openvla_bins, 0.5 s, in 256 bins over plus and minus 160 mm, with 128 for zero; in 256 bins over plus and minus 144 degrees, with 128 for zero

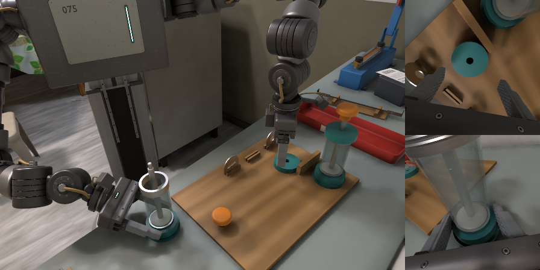R -92 186 637, 92 37 7, -18 58 -80, 67. L 203 40 750, 6 84 54, -20 54 -81, 88. Camera 544, -5 -81 -58

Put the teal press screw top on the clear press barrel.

128 128 128 128 128 128 139 139 130 131 129 124 126 204
